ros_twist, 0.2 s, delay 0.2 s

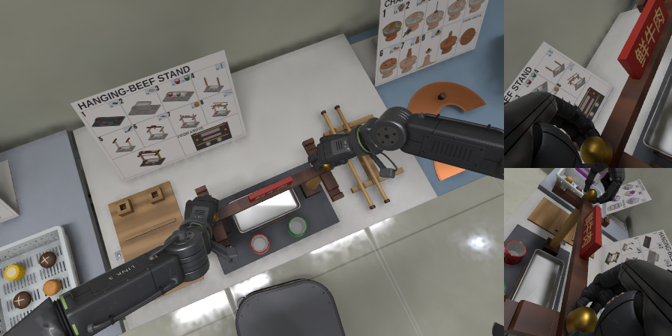R 515 -139 265, 0 -2 -100, 19 98 -2, 21, tips 13 22 104, 21 55 105, 4 57 105, -8 33 49, -18 33 44. L 463 157 264, -2 1 -100, -95 32 2, 21, tips 13 -22 104, 20 -56 105, 5 -55 105, -8 -34 49, -18 -33 44. Base. Camera 329 95 1047, 27 -7 -96, -25 -97 0

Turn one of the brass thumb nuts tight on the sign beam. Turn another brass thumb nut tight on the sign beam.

right_twist: {linear: {x: -0.003, y: 0.000, z: -0.001}, angular: {x: 0.02, y: 0.02, z: -1.01}}
right_gripper: {position: 0.006}
right_thumb: {thumb_x: 0.000, thumb_y: 0.000, thumb_z: 0.000}
right_index: {index_x: 0.000, index_y: 0.000, index_z: 0.000}
right_middle: {middle_x: 0.000, middle_y: 0.000, middle_z: 0.000}
right_ring: {ring_x: 0.000, ring_y: 0.000, ring_z: 0.000}
right_little: {little_x: 0.000, little_y: 0.000, little_z: 0.000}
left_twist: {linear: {x: 0.004, y: 0.001, z: 0.002}, angular: {x: -0.01, y: -0.03, z: -1.19}}
left_gripper: {position: 0.006}
left_thumb: {thumb_x: 0.003, thumb_y: -0.027, thumb_z: -0.011}
left_index: {index_x: -0.004, index_y: 0.011, index_z: -0.002}
left_middle: {middle_x: 0.000, middle_y: 0.007, middle_z: -0.002}
left_ring: {ring_x: 0.000, ring_y: 0.000, ring_z: 0.000}
left_little: {little_x: -0.002, little_y: -0.006, little_z: -0.005}
cmd_vel: {linear: {x: 0.000, y: 0.000}, angular: {z: 0.00}}
